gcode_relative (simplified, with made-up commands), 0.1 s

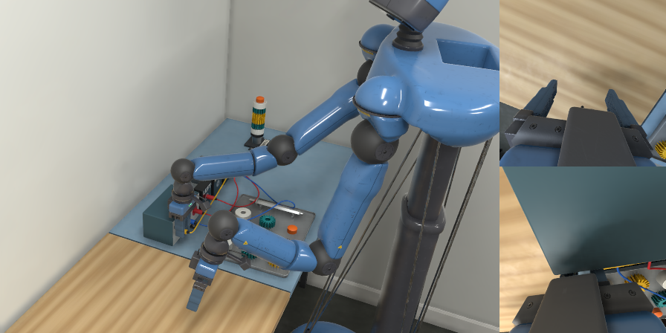R 603 82 902, 0 1 -100, -18 -98 -1, 25. L 459 405 967, 23 12 -97, 1 -99 -12, 94. Base. Camera 181 1439 2012, 14 -84 -52, -98 -20 7

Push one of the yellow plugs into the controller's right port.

T1 G91 G1 X0.0 Y0.0 Z0.0 A0.0 B0.0 C0.0 S38.4
